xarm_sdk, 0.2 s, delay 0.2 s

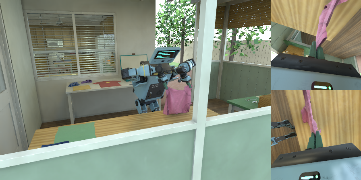R 470 -195 1107, 18 34 -92, 97 -20 12, 3. L 530 67 1091, 20 47 -86, -97 20 -12, 3. Base. Camera 1728 -1318 1547, -82 50 -26, 53 85 -2
right.set_servo_cartesian([470.4, -194.9, 1107.1, 172.9, -21.5, 80.8])
right.set_gripper_position(21)
left.set_servo_cartesian([530.3, 66.6, 1091.2, -172.0, 29.9, -97.8])
left.set_gripper_position(21)
base.move(0.0, 0.0, 0.0)

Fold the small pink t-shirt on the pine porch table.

right.set_servo_cartesian([488.9, -202.8, 1058.2, 174.8, -21.7, 80.1])
right.set_gripper_position(0)
left.set_servo_cartesian([548.8, 58.9, 1045.1, -174.2, 29.9, -99.1])
left.set_gripper_position(0)
base.move(0.0, 0.2, 0.0)
